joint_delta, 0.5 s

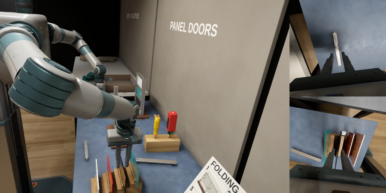R joints 83 72 -115 118 -103 58 -43, 443 -396 121, -1 12 -99, -100 -2 1, 26. L joints 71 72 -113 117 -114 59 -127, 386 435 49, -6 0 -100, 1 -100 0, 34. Torso joints 796. Base. Camera 318 -1051 676, 27 90 -35, 96 -26 8

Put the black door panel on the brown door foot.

R492497499495495493501474 B500500500
